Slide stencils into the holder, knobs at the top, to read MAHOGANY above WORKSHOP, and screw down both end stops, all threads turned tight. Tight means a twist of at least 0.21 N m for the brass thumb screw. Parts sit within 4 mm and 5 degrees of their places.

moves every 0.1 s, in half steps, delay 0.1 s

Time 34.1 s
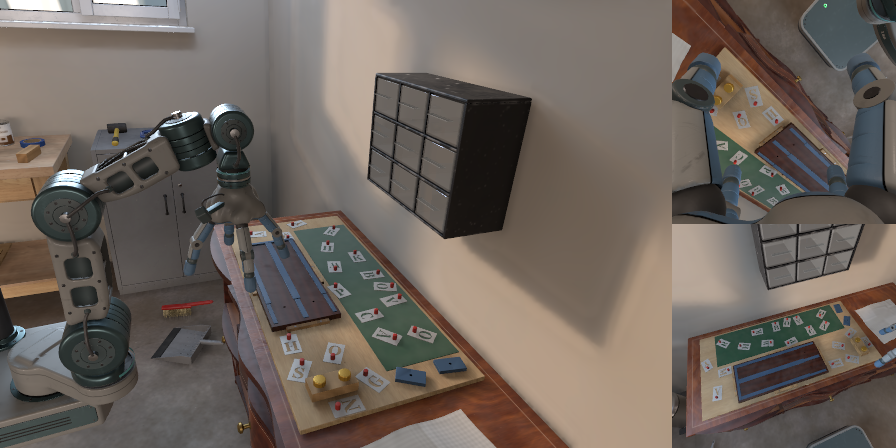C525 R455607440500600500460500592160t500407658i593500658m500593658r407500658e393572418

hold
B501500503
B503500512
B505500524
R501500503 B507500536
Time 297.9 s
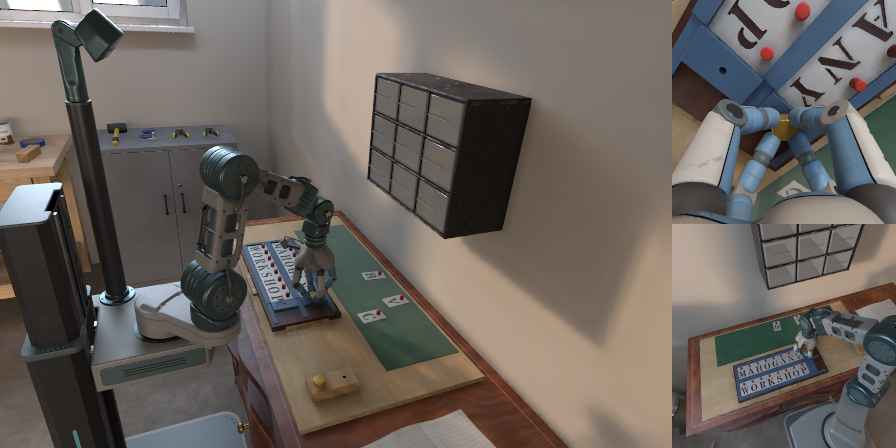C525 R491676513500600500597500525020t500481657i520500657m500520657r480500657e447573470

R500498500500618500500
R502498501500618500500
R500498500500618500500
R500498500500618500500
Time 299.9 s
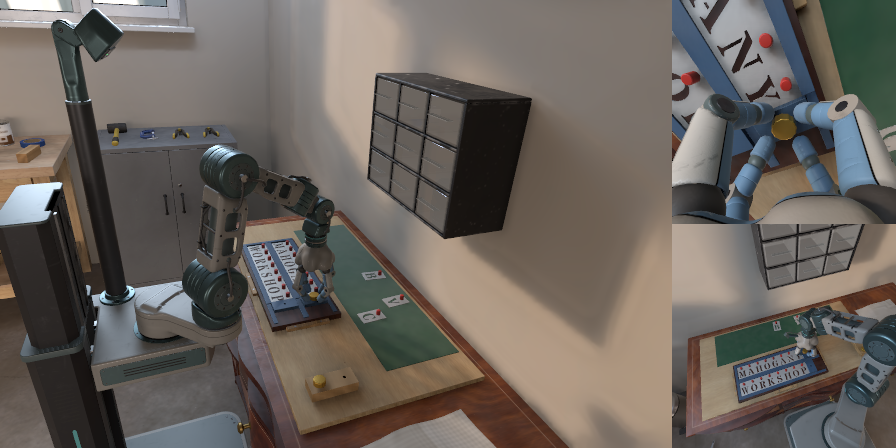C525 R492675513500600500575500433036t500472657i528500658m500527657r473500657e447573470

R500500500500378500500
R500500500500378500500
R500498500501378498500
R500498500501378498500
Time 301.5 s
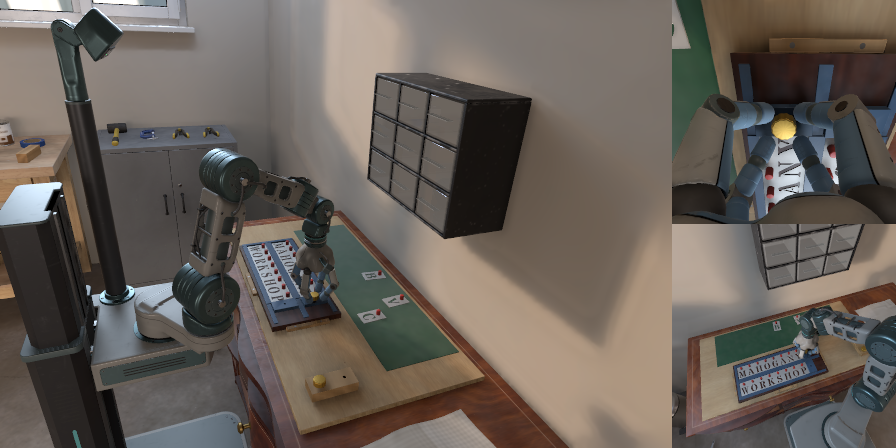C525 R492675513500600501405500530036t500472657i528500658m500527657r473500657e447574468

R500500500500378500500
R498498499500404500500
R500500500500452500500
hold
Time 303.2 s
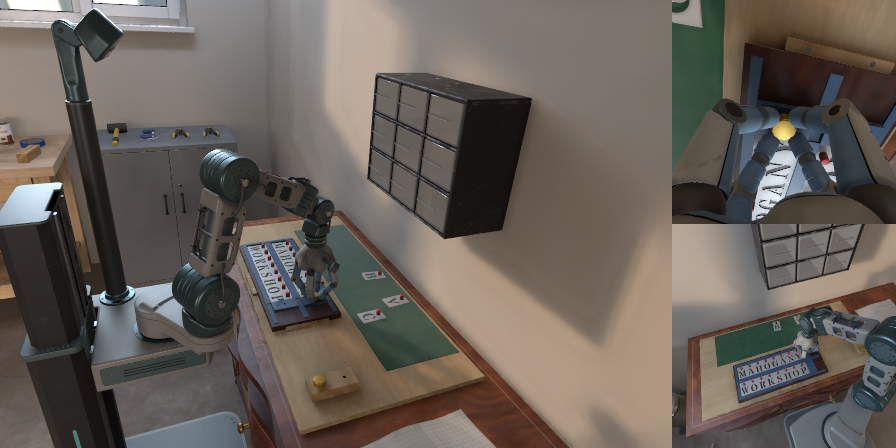C525 R492676513500600500405500531021t500480657i520500657m500520657r479500657e447575469

R500498500500618500500
R500498500500618500500r520500489
R500498500500618500500
R500498500500618500500
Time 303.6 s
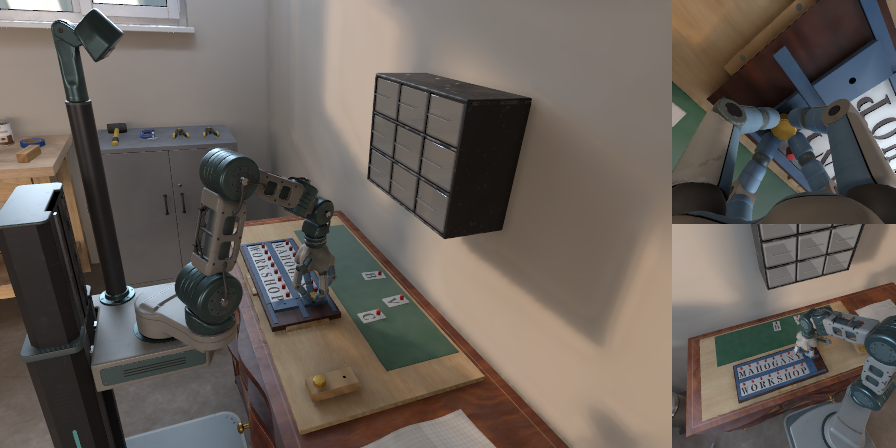C525 R492676513500600500461500592020t500480657i520500657m500520657r480500657e447574469

R500498500500618500500
R500498500500618500500e502502496
R500498500500618500500
R500498500502618501500
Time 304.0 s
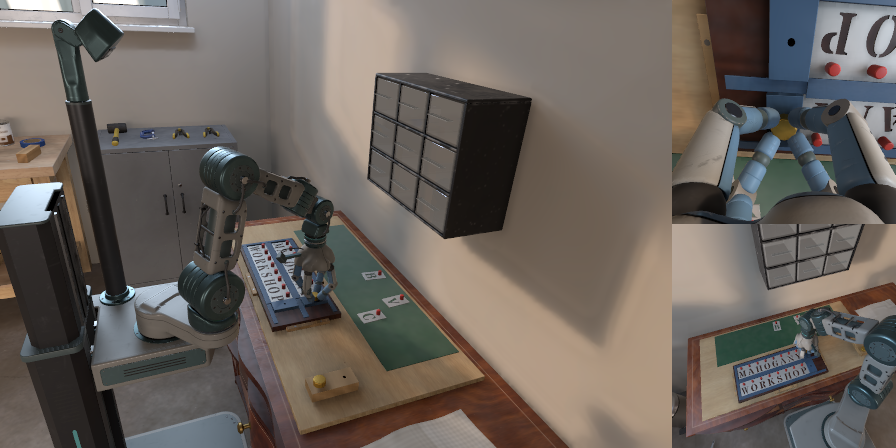C525 R492676513500600500545500590020t500480657i520500657m500520657r480500657e447574469

R500498500502618501500
R500498500500616500500
R500498500500618500500
R500498500500618500500
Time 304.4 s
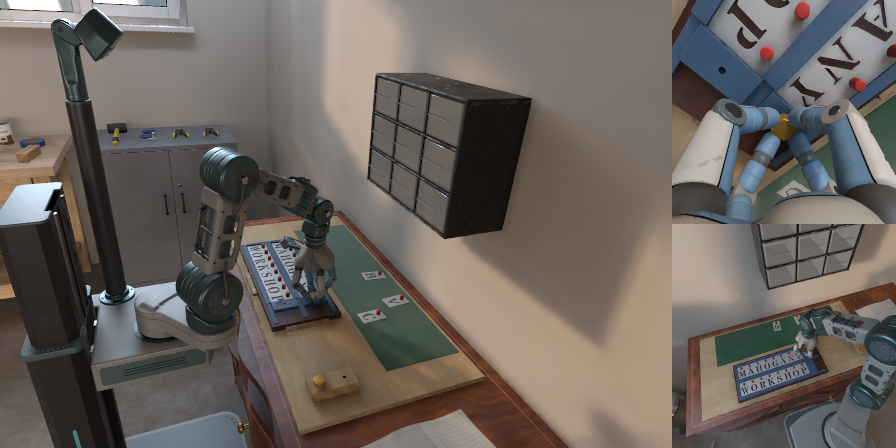C525 R492676513500600500597500525020t500480657i520500657m500520657r480500657e447574469

R500498500502618501500
R500498500502618501500
R500498500500618500500
R500498500500618500500
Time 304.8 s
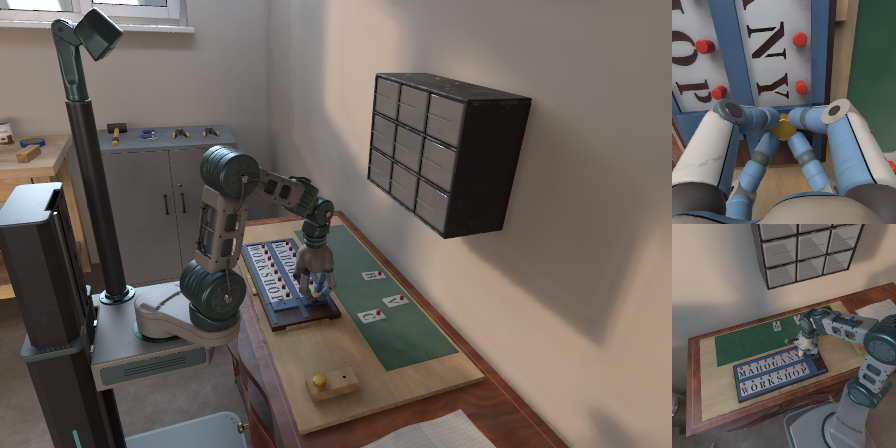C525 R492676513500600500582500443020t500480657i520500657m500520657r480500657e447573470

R500498500500618500500
R500498500500618500500e499502497
R500498500500614500500t500511495i484500492m500483491r516500492
R500498500500602500500t500504499i494500498m500494498r505500498
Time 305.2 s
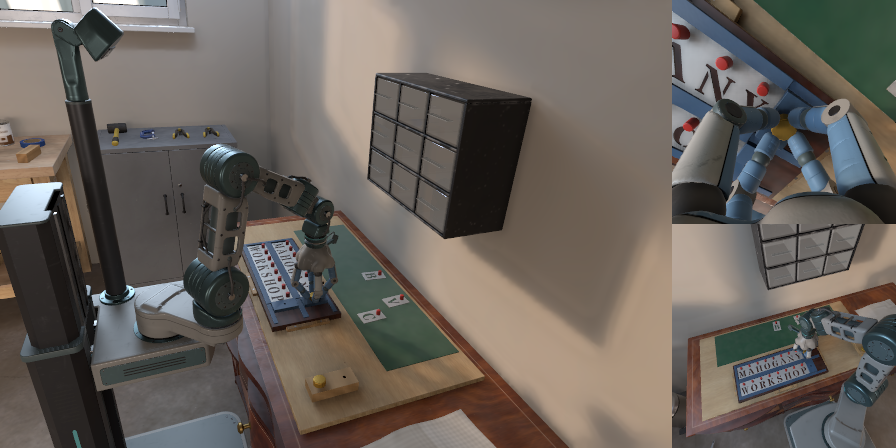C525 R492676513500600500511500401020t500480657i520500657m500520657r480500657e447573471

R500498500500584500500t500499500i501500500m500501500r499500500
R500498500500548500500t500497500i503500500m500503500r497500500
R500498500500510500500t500495499i505500499m500505499r495500499
R500498500500466500500t500494500i506500500m500506500r494500500
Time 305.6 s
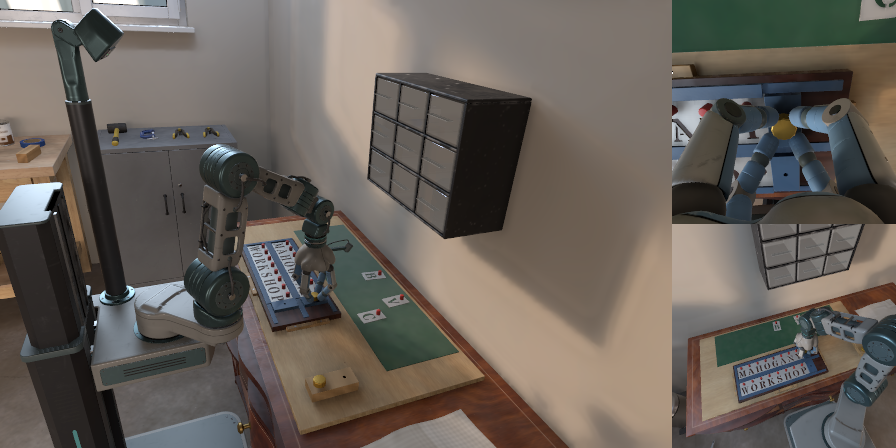C525 R492676513500600500454500411025t500478657i522500658m500522658r478500657e446573471

R500498500500430500500r496500500
R500500500500402500500r498500501
R500500500500386500500i501500500m500501500
R500500500500380500500
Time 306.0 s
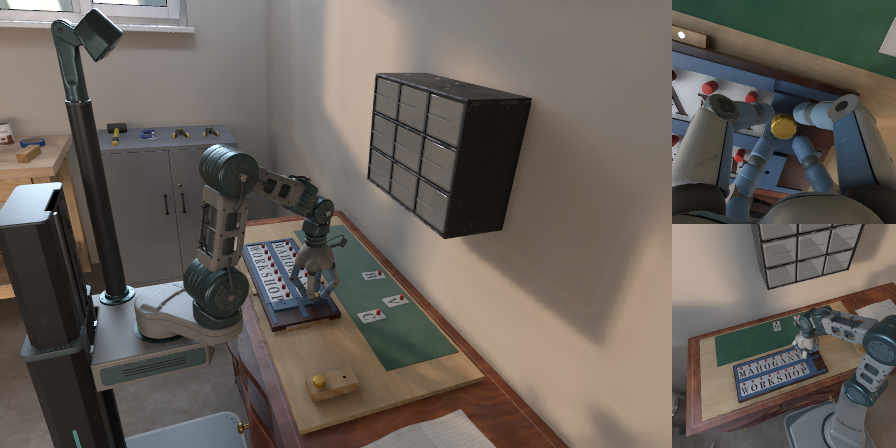C525 R492675513500600500495500400036t500473657i527500657m500527657r473500657e447573471

R498500499500378500500
R498500499500378500500
R500500500500378500500
R500500500500378500500
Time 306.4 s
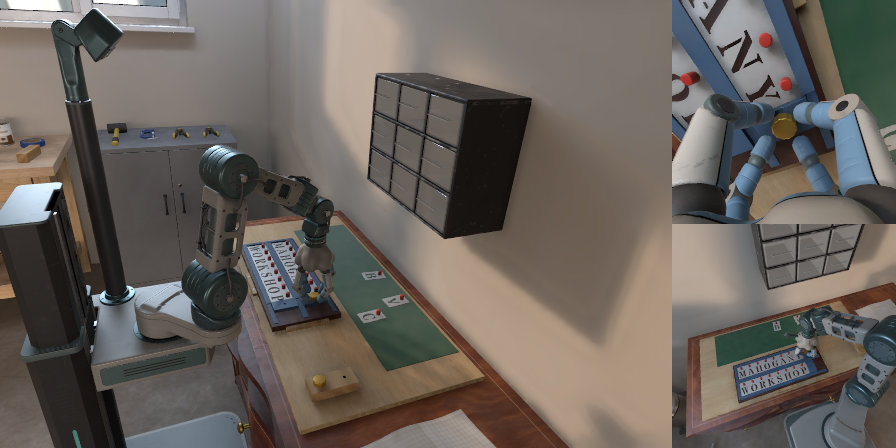C525 R491675513500600500574500433036t500472657i527500657m500528657r473500657e447573470

R500500500500378500500
R500500500500378500500
R500500500500378500500
R500500500500376500500
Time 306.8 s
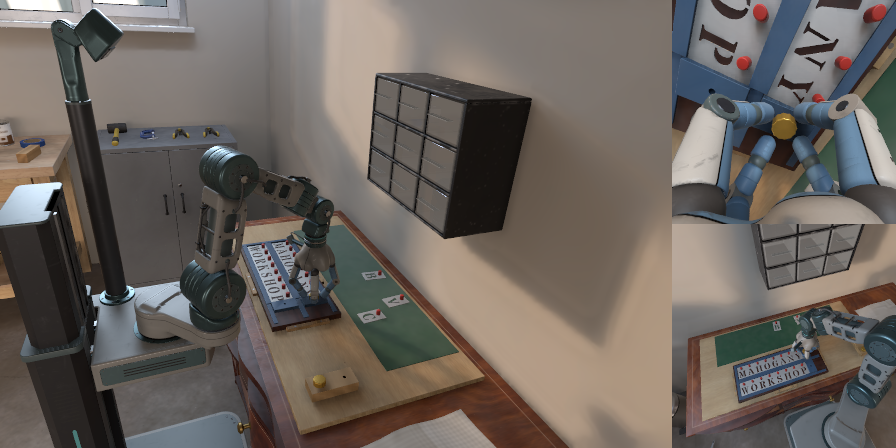C525 R491676513500600500599500516036t500472657i527500657m500528657r473500657e447573470

R500500500500376500500
R500500500500378500500
R500500500498378499500
R500500500499378497500
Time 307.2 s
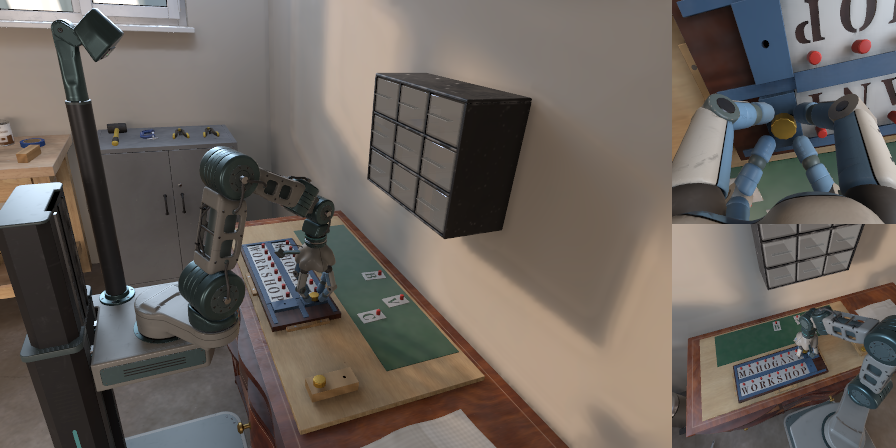C525 R492676513500600500550500587036t500472657i527500657m500528657r473500657e447573469

R500500500500378500500e500506494
R500498500500378500500
R500498500500378500500
R501500503500378500500
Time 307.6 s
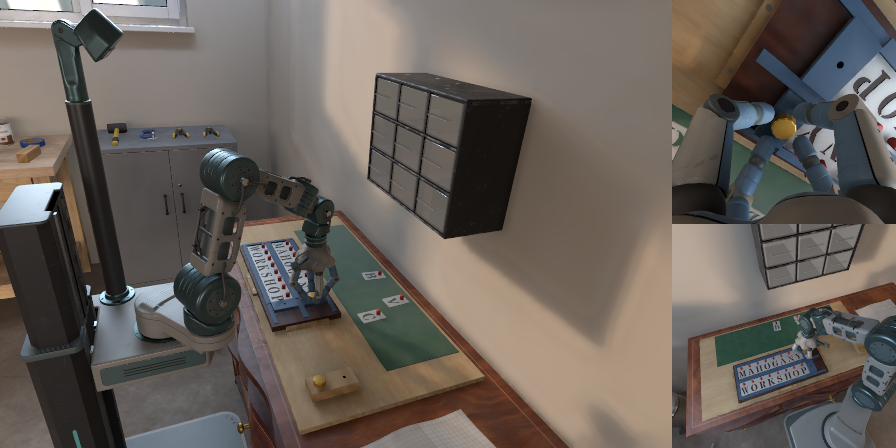C525 R491675512500600500464500593036t500472657i527500657m500528657r473500657e447574469

R500500500500378500500
R501500498501378498500
R500500500501378498500
R500500500500378500500
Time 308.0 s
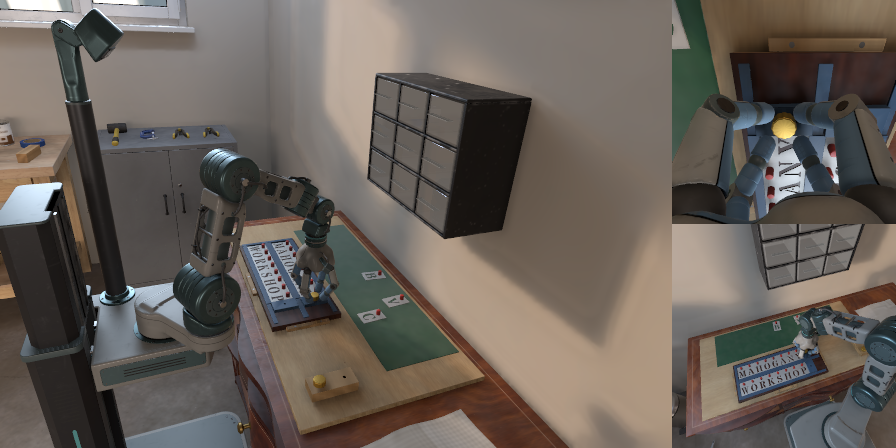C525 R492675513500600500405500530036t500472657i527500657m500528657r473500657e447574469

R500500500500386500500
R500500500500428500500
R500500500500472500500
hold
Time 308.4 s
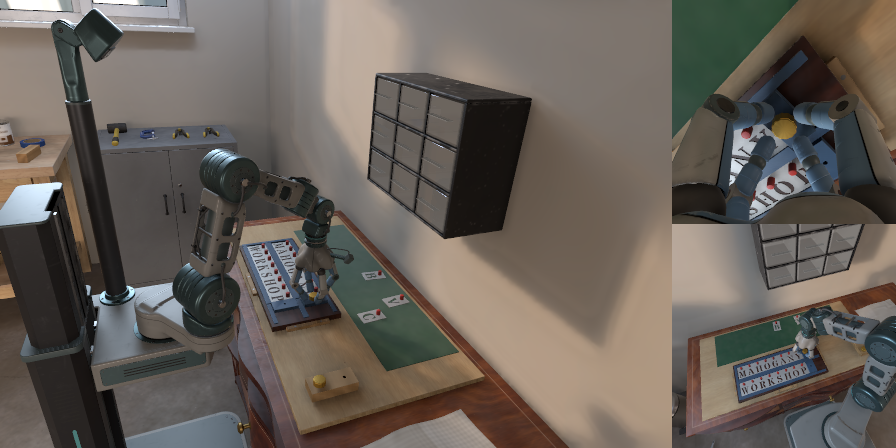C525 R492676513500600500410500457036t500472657i527500657m500528657r473500657e447574469

hold
Rt500505500i495500500m500495500r505500500
R500502500500502500500
R500502500500506500500t500505500m500495500r505500500
